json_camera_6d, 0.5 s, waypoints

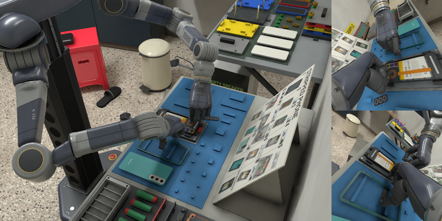R 11 97 1102, 10 66 74, 47 -69 55, 25, tips 16 19 107, 17 75 108, 7 44 74, -10 40 66, -21 39 59. L 96 30 1139, -5 77 64, 12 -63 77, 0, tips 21 -44 81, 17 -48 125, 6 -44 74, -10 -40 66, -22 -39 60. Base. Camera 834, -5 -74 -67
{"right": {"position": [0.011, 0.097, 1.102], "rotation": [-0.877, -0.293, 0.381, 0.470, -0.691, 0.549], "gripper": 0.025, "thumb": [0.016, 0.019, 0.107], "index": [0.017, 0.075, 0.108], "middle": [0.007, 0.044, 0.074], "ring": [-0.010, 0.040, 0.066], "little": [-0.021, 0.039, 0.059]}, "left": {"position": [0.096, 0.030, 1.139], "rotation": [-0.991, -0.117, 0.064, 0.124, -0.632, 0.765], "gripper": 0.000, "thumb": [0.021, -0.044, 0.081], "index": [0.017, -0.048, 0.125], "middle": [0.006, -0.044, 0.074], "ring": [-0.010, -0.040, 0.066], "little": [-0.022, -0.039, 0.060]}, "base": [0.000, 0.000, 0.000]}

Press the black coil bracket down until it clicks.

{"right": {"position": [0.011, 0.097, 1.102], "rotation": [-0.877, -0.293, 0.381, 0.470, -0.691, 0.549], "gripper": 0.009, "thumb": [0.017, 0.030, 0.107], "index": [0.018, 0.063, 0.108], "middle": [0.007, 0.044, 0.074], "ring": [-0.010, 0.040, 0.066], "little": [-0.021, 0.039, 0.059]}, "left": {"position": [0.096, 0.044, 1.157], "rotation": [-0.991, -0.117, 0.065, 0.125, -0.632, 0.765], "gripper": 0.000, "thumb": [0.021, -0.044, 0.081], "index": [0.017, -0.048, 0.124], "middle": [0.006, -0.043, 0.075], "ring": [-0.010, -0.041, 0.066], "little": [-0.022, -0.038, 0.060]}, "base": [0.000, 0.000, 0.000]}
